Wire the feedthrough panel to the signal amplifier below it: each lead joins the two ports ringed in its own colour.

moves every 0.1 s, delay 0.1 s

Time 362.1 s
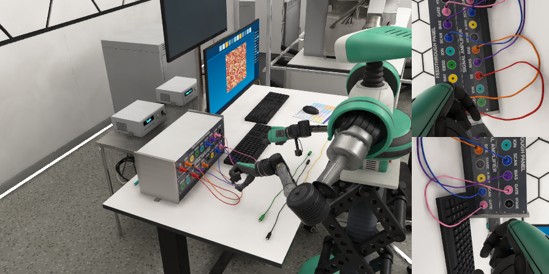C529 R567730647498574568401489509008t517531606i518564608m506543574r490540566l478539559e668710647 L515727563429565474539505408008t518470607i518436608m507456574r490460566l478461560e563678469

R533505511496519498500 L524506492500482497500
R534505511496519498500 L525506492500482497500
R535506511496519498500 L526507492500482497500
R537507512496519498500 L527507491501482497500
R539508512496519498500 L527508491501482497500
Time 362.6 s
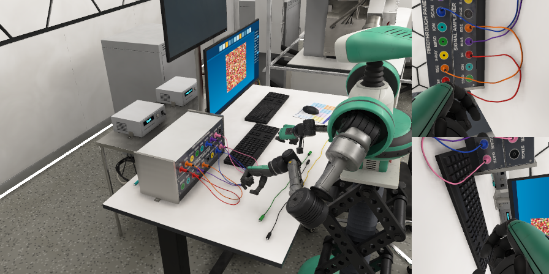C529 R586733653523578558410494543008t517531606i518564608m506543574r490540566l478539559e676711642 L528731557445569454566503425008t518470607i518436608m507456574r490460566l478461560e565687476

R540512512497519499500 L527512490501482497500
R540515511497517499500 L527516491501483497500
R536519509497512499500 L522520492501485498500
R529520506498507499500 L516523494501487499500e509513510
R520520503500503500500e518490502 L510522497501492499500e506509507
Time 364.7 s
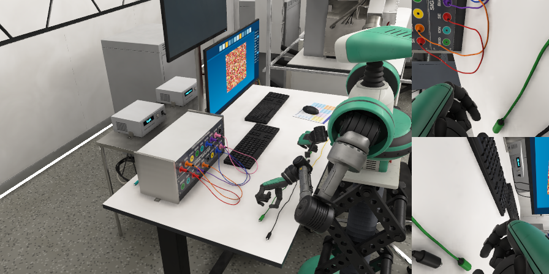C529 R612748658541581542430500571008t517531606i518564608m506543574r490540566l478539559e694705638 L545747551468573440588500453008t518470607i518436608m507456574r490460566l478461560e573700484

R497519501500507499500 L498518503500505500500
R498517500500505500500 L498516502500504500500
R498514500 L499514501
R500511501 L500510501
R500508501 L501507501
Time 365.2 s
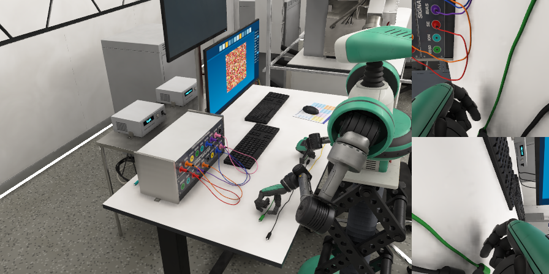C529 R611757658545581538435500576008t517531606i518564608m506543574r490540566l478539559e690708634 L544755553464573441585499448008t518470607i518436608m507456574r490460566l478461560e573701484

R500504500 L500504501
hold
Ri500500501
Rt501500501
Rt501502501i500498501 Lt500498500i500503500
R500502498t500504501i500496501 L499500499t500496500i500505500
R500502497t501505500 L499501499
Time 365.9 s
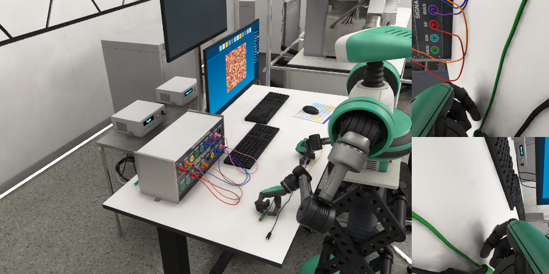C529 R611758659545581538435499576007t517531606i518563607m506543574r490540566l478539559e690709634 L544757553464573442585500448008t517470606i518437608m507456574r490460566l478461560e574701485

Ri501495500 L499501499t500496500i500505500
R501502498i501495500 Li500505500
Rt500501500i501495500
Rt500501500i501495500 Lt501498500i501505500
Rt500502500i500495500 Lt500498500i500505500
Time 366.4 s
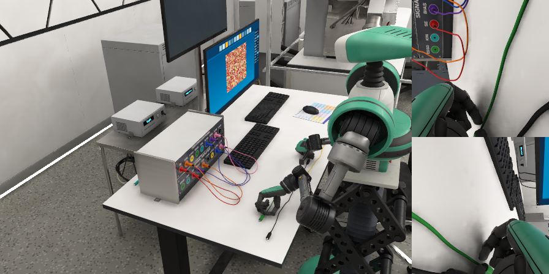C529 R611757658545581538435499576000t518536606i519558608m506543574r490540566l478539559e689709633 L543756553464573442585500448000t517464607i519444608m507456574r490460566l478461560e574701484

Ri500495500 Lt500497500
Rt500502500i500496500 Lt500497500i500504500
Rt500503500i500496500 Lt500496500i500504500
R501500499t500503500i500496500 L501499499t500495499
R501497499t500504500 L501496499i501505499
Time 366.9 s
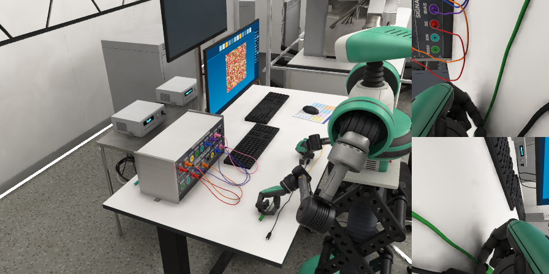C529 R611757658545581538435500576000t517538606i519554607m506543574r490540566l478539559e689709633 L543756553464573442585500448000t517462607i519448608m507456574r490460566l478461560e574701484

R501492499t500504500i501496499 L500492499t500498498i500502498
R501488500t500505499i501495498 L500488500t501495497i501505497m500500499r500500499l501499499
R500484500t500502498i500497498 L500484500m500500497r500500497l501500497
R500483500500501500500t501506496i501494496m500500498r500500498l501500498 L500483500e494495499
R500488500t501509494i502491494m500500497r500500497 L499488500m500500497r500500497l501500497
